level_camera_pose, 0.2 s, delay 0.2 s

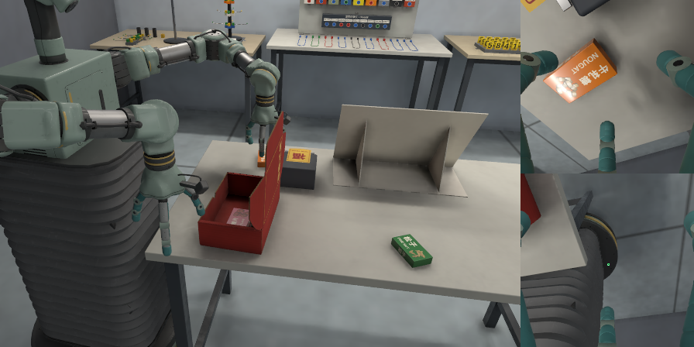R -194 531 689, 0 100 0, -77 0 -64, 142, tips 0 -82 146, 71 41 147, -71 41 147. L 19 602 1227, 0 100 -1, -13 -1 -99, 100, tips 0 58 147, 50 -29 146, -50 -29 146. Base. Camera 1469, 1 50 86, 100 -1 0
R451633422500600500423500436142t500500500i500500500m500500500 L505651557500600499487499401100t500500500i500500500m500500500 B500500500

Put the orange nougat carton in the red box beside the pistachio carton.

L506651565500600500497500400100
